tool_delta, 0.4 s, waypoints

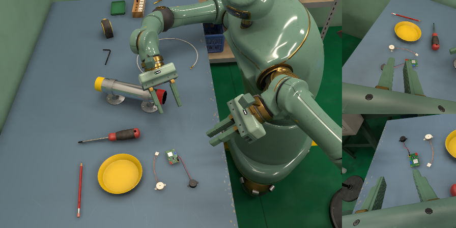R -37 695 598, 34 62 -71, -92 7 -38, 50. L 79 641 443, -80 57 -17, -19 2 98, 18. Camera 809, -4 77 63, 100 5 0

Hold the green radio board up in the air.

R492538594492493497500 L479516551481490511500
